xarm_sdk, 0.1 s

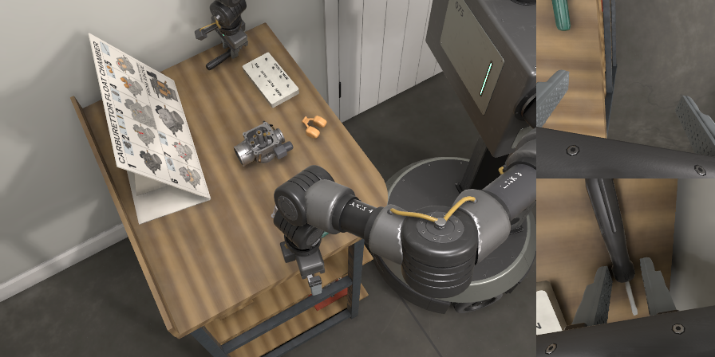R 576 -494 804, 10 -24 -97, 37 -89 26, 31. L 564 251 910, 0 0 -100, 0 100 0, 110. Base. Camera 623 654 1989, -3 -50 -86, -96 26 -12
right.set_servo_cartesian([576.3, -494.5, 804.5, 165.0, 0.1, 22.2])
right.set_gripper_position(237)
left.set_servo_cartesian([563.9, 251.4, 909.6, 180.0, 0.0, 180.0])
left.set_gripper_position(850)
base.move(0.0, 0.0, 0.0)

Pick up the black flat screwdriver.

right.set_servo_cartesian([576.5, -494.4, 798.4, 165.0, 0.0, 22.2])
left.set_servo_cartesian([563.5, 251.9, 909.1, 180.0, 0.0, 180.0])
